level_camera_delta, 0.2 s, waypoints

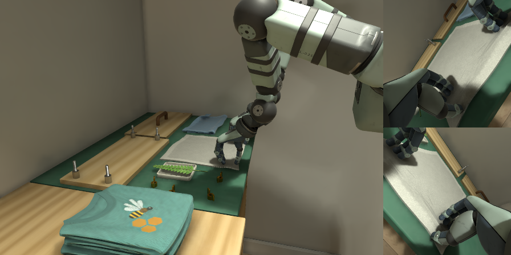R 166 363 953, -4 100 2, -98 -4 21, 24, tips 12 9 105, 18 46 106, 3 45 106, -10 42 102. L 110 363 793, -3 100 2, 89 4 -45, 29, tips 12 -9 104, 17 -53 105, 3 -50 106, -11 -43 102. Base. Camera 378, 0 31 95, 100 1 0

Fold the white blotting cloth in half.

R502504500500500500482t500503500i500493498m500494500r500496500 L501504498499500500483t502484499i500507499m501504498r500498500 B500500500
